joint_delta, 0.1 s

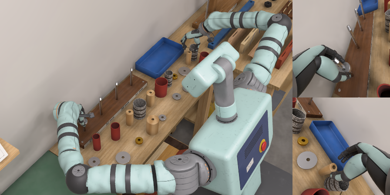R joints 59 115 -64 101 133 -37 -12, 498 -498 100, 0 0 -100, 97 26 0, 38, tips 13 14 105, 18 65 106, 4 64 105. L joints 86 60 -65 86 117 -61 16, 619 126 84, -17 -16 -97, -71 70 0, 27, tips 13 -20 105, 17 -60 105, 3 -59 105. Torso joints 132. Base. Camera -168 884 1350, 38 -58 -72, -82 -57 3

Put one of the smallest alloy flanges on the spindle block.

R500500500500500500500499t500500500i500500500m500500500 L473482511463541498461485t502491498i500505499m500504499 B500500500
